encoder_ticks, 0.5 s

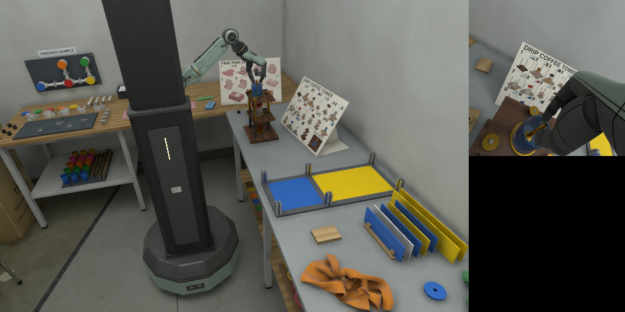R joints 80 4 121 -10 -90 17, 149 -487 327, 3 0 -100, -16 -99 -1, 8, tips 19 37 149, 21 76 150, 8 52 84, -13 48 76. Torso joints 837. Base. Camera -1389 -131 885, 83 -11 -54, -18 -98 -7
2959,2097,3429,1933,1022,2237,8,19,37,149,21,76,150,8,52,84,-13,48,76,837,0,0,2048

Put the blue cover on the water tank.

2959,2107,3442,1933,998,2233,8,19,37,149,20,76,150,8,52,89,-13,48,79,837,0,0,2048
